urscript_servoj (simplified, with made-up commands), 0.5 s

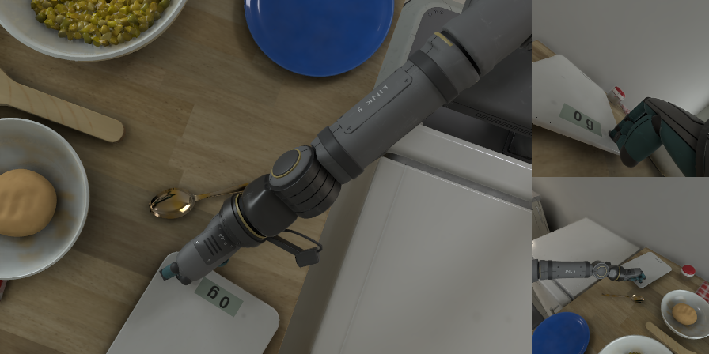R joints -51 41 9 64 -38 13 35, 440 574 27, 29 38 -88, 54 69 48, 0, tips 18 37 67, 14 40 105, 5 37 62. Torso joints 385. Camera 357 482 832, 3 -7 -100, -94 -35 -1
servoj([-0.8949, 0.7078, 0.1550, 1.1117, -0.6628, 0.2197, 0.6059])
rq_move(255)
set_thumb([0.018, 0.037, 0.067])
set_index([0.014, 0.040, 0.105])
set_middle([0.005, 0.037, 0.062])
set_torso([0.385])

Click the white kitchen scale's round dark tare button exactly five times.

servoj([-0.8893, 0.7060, 0.1619, 1.1103, -0.6582, 0.2259, 0.5964])
set_index([0.014, 0.041, 0.105])
